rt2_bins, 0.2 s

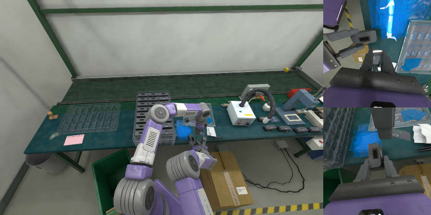R 506 170 36, 51 60 -61, 75 -66 -3, 39. L 574 191 87, 2 -6 -100, 87 49 -2, 25. Camera 29 52 909, 50 43 -75, 66 -75 0

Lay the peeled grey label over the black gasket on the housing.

0 137 124 129 130 125 152 165 130 133 131 124 126 108 194
